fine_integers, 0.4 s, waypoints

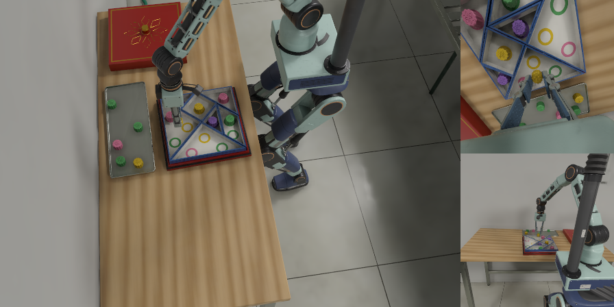R 479 232 90, 1 1 -100, 5 100 1, 28. Base. Camera 420 1099 1378, -6 -48 -88, -99 15 -1
47942,23218,8959,774,31311,196,2750,0,0,0

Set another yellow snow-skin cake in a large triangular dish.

45322,23009,8324,-320,31421,83,2662,-6,9,0
